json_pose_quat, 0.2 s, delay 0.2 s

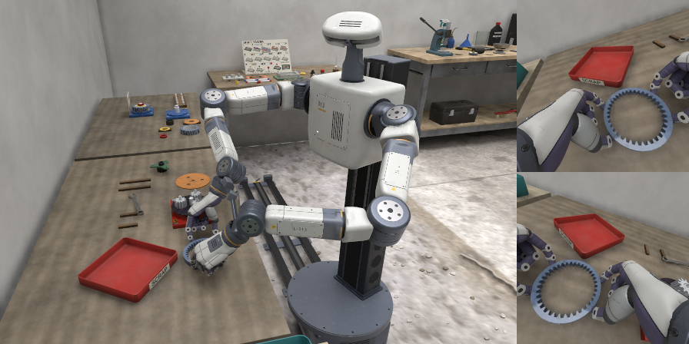R 613 -13 14, 13 34 -93, 90 -43 -3, 25, tips 15 16 125, 22 78 126, 5 34 76, -9 33 67, -20 35 60. L 657 113 15, -12 -34 -93, -97 24 4, 26, tips 12 -17 124, 22 -83 125, 5 -35 76, -9 -33 67, -20 -34 60. Base. Camera 1007 895 705, -49 -75 -44, -83 55 -1
{"right": {"position": [0.613, -0.013, 0.014], "rotation": [0.112, -0.832, -0.522, -0.148], "gripper": 0.025, "thumb": [0.015, 0.016, 0.125], "index": [0.022, 0.078, 0.126], "middle": [0.005, 0.034, 0.076], "ring": [-0.009, 0.033, 0.067], "little": [-0.020, 0.035, 0.060]}, "left": {"position": [0.657, 0.113, 0.015], "rotation": [0.156, 0.609, -0.771, 0.098], "gripper": 0.026, "thumb": [0.012, -0.017, 0.124], "index": [0.022, -0.083, 0.125], "middle": [0.005, -0.035, 0.076], "ring": [-0.009, -0.033, 0.067], "little": [-0.020, -0.034, 0.060]}, "base": [0.000, 0.000, 0.000]}

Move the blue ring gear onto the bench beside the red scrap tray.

{"right": {"position": [0.612, -0.014, 0.016], "rotation": [0.117, -0.828, -0.526, -0.153], "gripper": 0.026, "thumb": [0.016, 0.016, 0.125], "index": [0.023, 0.079, 0.126], "little": [-0.019, 0.035, 0.060]}, "left": {"position": [0.656, 0.111, 0.015], "rotation": [0.161, 0.601, -0.776, 0.101], "gripper": 0.019, "thumb": [0.015, -0.025, 0.123], "index": [0.015, -0.075, 0.125], "middle": [0.006, -0.041, 0.071], "ring": [-0.010, -0.039, 0.064], "little": [-0.020, -0.038, 0.056]}}
